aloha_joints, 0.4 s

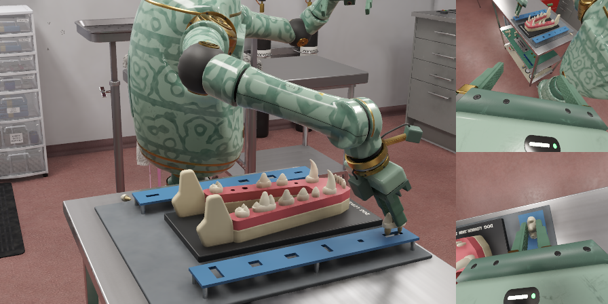R joints 68 93 -73 71 -78 70 -77, 434 -644 71, 44 22 -87, 44 -90 0, 17. L joints 77 38 -27 102 -99 118 -77, 433 133 342, -18 -82 -54, -96 26 -8, 110. Torso joints 289. Base. Camera 183 -1660 531, -4 95 -32, 100 4 1
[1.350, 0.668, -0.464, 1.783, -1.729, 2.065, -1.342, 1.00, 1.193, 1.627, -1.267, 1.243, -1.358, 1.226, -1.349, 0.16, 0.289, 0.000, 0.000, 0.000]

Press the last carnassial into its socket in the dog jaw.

[1.348, 0.669, -0.464, 1.784, -1.729, 2.065, -1.343, 1.00, 1.208, 1.794, -1.281, 1.523, -1.437, 1.063, -0.893, 0.00, 0.289, 0.000, 0.000, 0.000]
